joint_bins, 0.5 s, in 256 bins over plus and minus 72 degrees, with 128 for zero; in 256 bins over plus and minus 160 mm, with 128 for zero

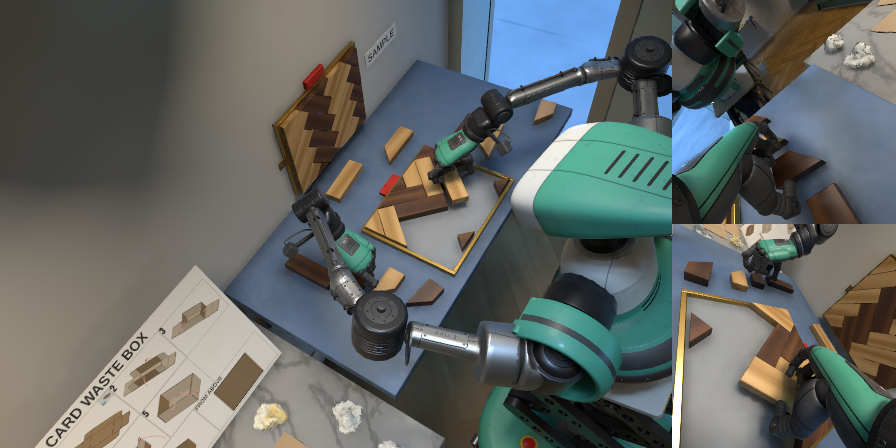R joints 135 73 -115 126 95 -48 5, 492 -163 841, -1 3 -100, 68 73 2, 23, tips 15 21 107, 17 71 108, 6 45 63, -10 43 56, -22 42 50. L joints 118 28 -106 66 124 -114 -142, 546 181 824, 1 0 -100, 100 -3 1, 30, tips 16 -16 107, 16 -77 108, 6 -44 74, -10 -40 66, -21 -40 59. Torso joints 113. Base. Camera 62 665 1990, 43 -41 -81, -81 -57 -14

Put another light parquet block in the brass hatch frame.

124 128 126 128 124 132 129 20 128 128 128 128 128 128 128 128 128 128 128 128 128 128 128 126 128 128 128 127 130 128 79 128 128 128 128 128 128 128 128 128 128 128 128 128 128 128 128 128 128 128
